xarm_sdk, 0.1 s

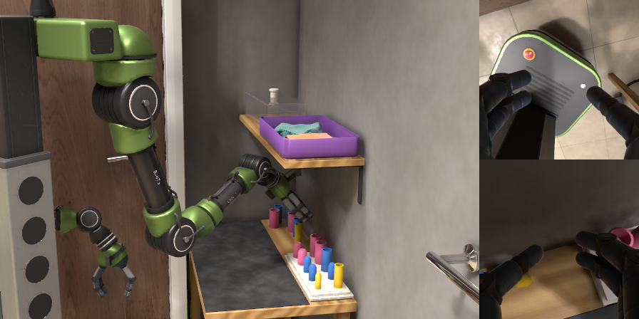R 677 -343 867, 41 -57 -71, -82 -58 -1, 32, tips 0 -25 145, 12 25 146, -12 24 146. L 258 60 645, 0 0 -100, 45 -89 0, 56, tips 0 37 145, 12 -36 147, -12 -36 146. Base. Camera -873 -1267 1480, 77 59 -24, 61 -80 0
right.set_servo_cartesian([676.6, -343.1, 866.6, -179.5, -44.4, -55.0])
right.set_gripper_position(217)
right.move_thumb(0.0, -24.8, 145.5)
right.move_index(11.5, 24.9, 146.2)
right.move_middle(-11.5, 24.1, 146.2)
left.set_servo_cartesian([257.9, 60.3, 644.7, 180.0, -0.1, 26.9])
left.set_gripper_position(375)
left.move_thumb(0.0, 36.8, 145.3)
left.move_index(11.5, -35.9, 146.7)
left.move_middle(-11.5, -35.9, 146.4)
base.move(0.0, 0.0, 0.0)

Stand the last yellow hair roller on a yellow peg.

right.set_servo_cartesian([694.1, -322.9, 861.9, -179.7, -45.4, -43.9])
right.set_gripper_position(218)
right.move_thumb(0.0, -25.0, 146.1)
right.move_index(11.5, 24.5, 146.2)
right.move_middle(-11.5, 24.3, 147.1)
left.set_servo_cartesian([257.9, 60.3, 644.7, 179.9, -0.2, 26.9])
left.move_index(11.5, -36.4, 146.8)
left.move_middle(-11.5, -36.2, 146.4)
base.move(0.1, -0.1, 0.0)
